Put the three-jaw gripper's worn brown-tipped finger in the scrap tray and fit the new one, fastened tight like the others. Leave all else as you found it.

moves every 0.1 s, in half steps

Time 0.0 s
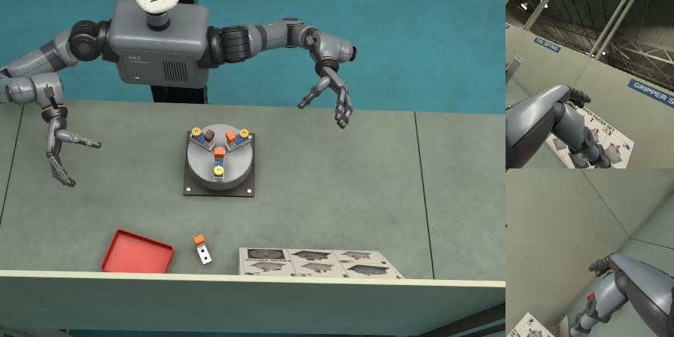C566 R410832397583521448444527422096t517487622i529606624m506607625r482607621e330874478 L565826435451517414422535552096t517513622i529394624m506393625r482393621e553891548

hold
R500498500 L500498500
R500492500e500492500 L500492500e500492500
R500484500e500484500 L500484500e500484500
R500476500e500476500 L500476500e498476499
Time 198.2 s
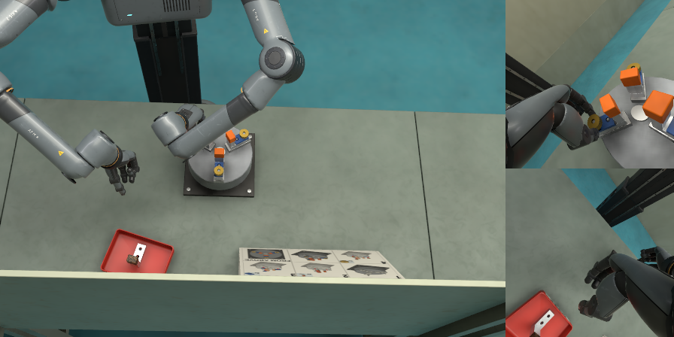C566 R434857393516585450514548587033t516522623i526572625m506572624r487541566e358770434 L477873442499600500464500407009t516471623i525435625m506456567r487460560e535783444

Lt502489497i499512496m500500499r500500499
Lt501500500i500499500m500500501r500500501
Lt501501500i500499500m500500502
L504500497t500502500i500499500
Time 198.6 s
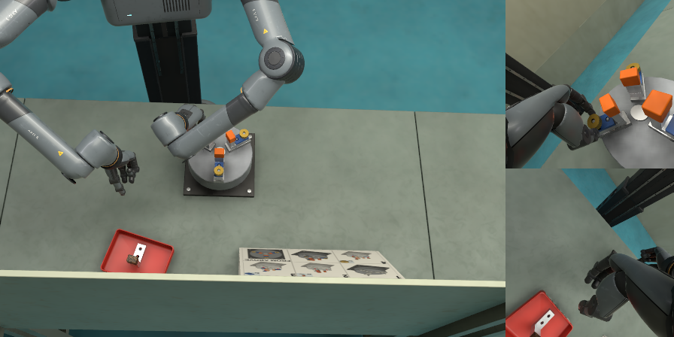C566 R434857392516585450514548587033t516522623i526572625m506572624r487541566e358770434 L477873442500600500464500407011t516472623i525432625m506457567r487460560e535782444

Lt500502500i500499500
Lt501503500i500499500
Lt501510500i501493499m500500503r500500503
Lt501514501i501487500m500500505r500500505
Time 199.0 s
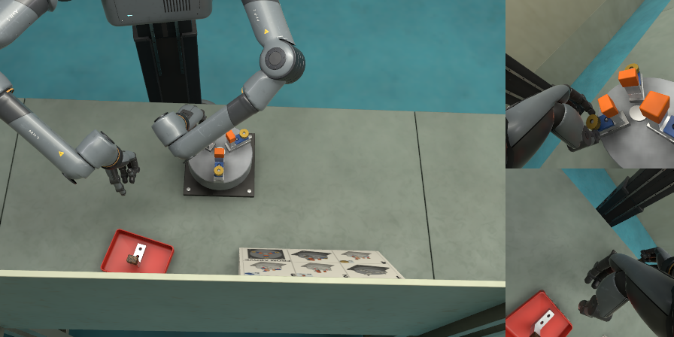C566 R434857392516585450514548587033t516522623i526572625m506572624r487541566e358770434 L477873442500600500464500407017t517477623i526429625m506457569r487460561e535782444

Lt500513500i501488500m500500505r500500505
Lt500508500m500500504
Lt500504500r500500502
hold
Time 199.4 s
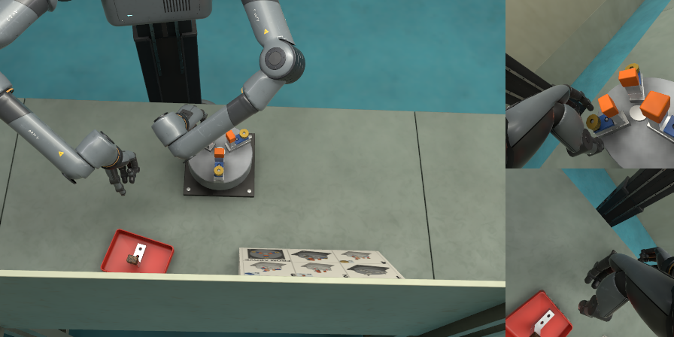C566 R434857392516585450514548587033t516522623i526572625m506572624r487541566e358770434 L477873442500600500464500407037t517490624i527417625m506457575r487460566e535782444

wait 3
L500498500
L500486500
L500464500
L502444496496502500500
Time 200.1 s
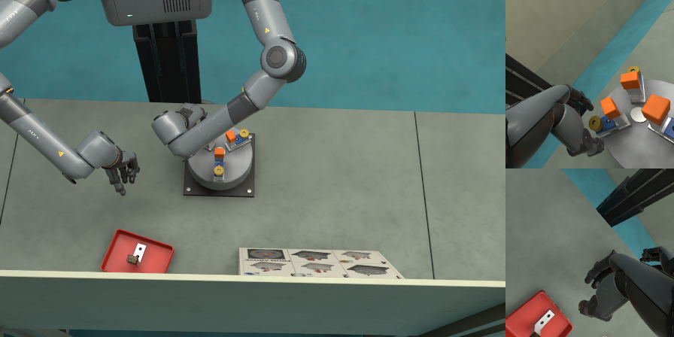C566 R434857392516585450514548587033t516522623i526572625m506572624r487541566e358770434 L477870442500600500464500407037t517490624i527417625m506457575r487460567e536780444

L503432490490502502500
L505430476477500506500
L510438454458500512500
L515446440444500517500
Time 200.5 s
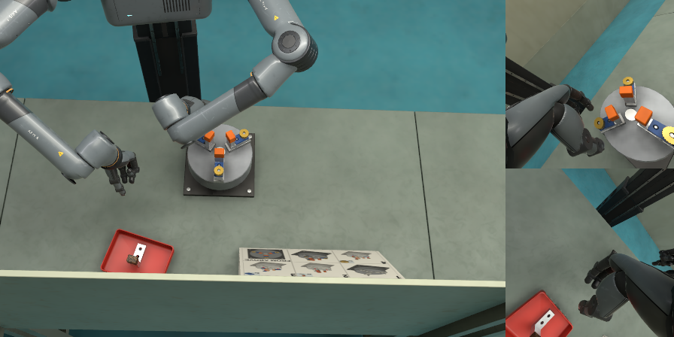C566 R434857392516585450514548587033t516522623i526572625m506572624r487541566e358770434 L478856436495598482464481409037t517490624i527417625m506457575r487460567e542769446

L515448436439500519500
L514454442445500515500
L510464454456500511500
L505478471471500508500
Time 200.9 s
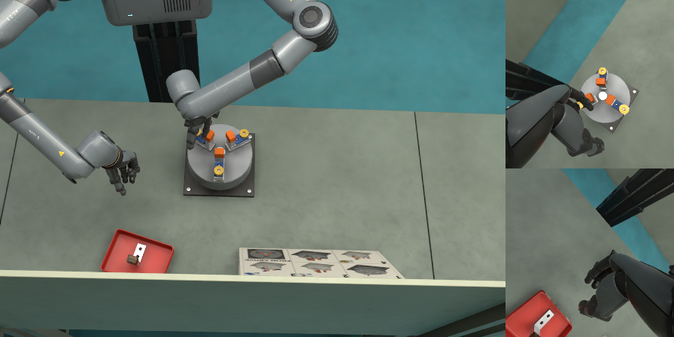C566 R434857392516585450514548587033t516522623i526572625m506572624r487541566e358770434 L481845422484582445468443424037t517490624i527417625m506457575r487460567e552759453

L502490487
L500496496497500501500
hold
hold
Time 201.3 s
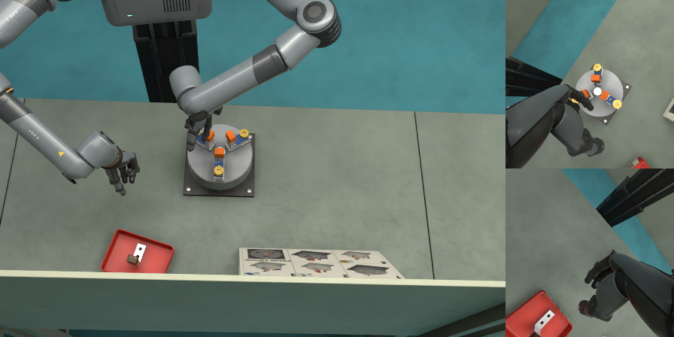C566 R434857392516585450514548587033t516522623i526572625m506572624r487541566e358770434 L481844420483579441469439427037t517490624i527417625m506457575r487460567e553758455

hold
L499500502
hold
hold
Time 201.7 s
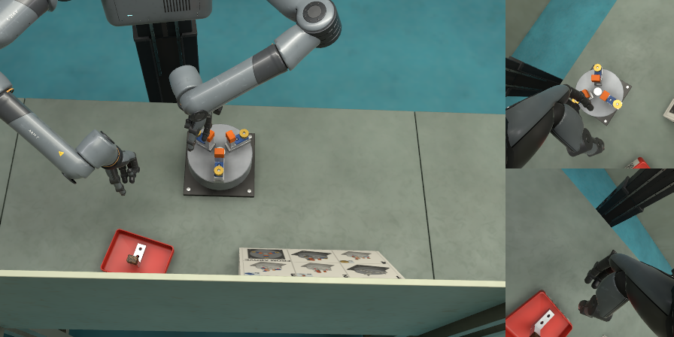C566 R434857392516585450514548587033t516522623i526572625m506572624r487541566e358770434 L481844420483579441469439427037t517490624i527417625m506457575r487460567e553758454

hold
hold
hold
hold
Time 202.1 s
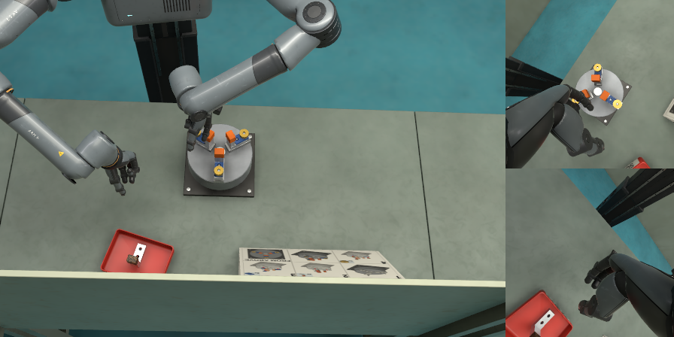C566 R434857392516585450514548587033t516522623i526572625m506572624r487541566e358770434 L481844420483579441469439427037t517490624i527417625m506457575r487460567e553758454

done
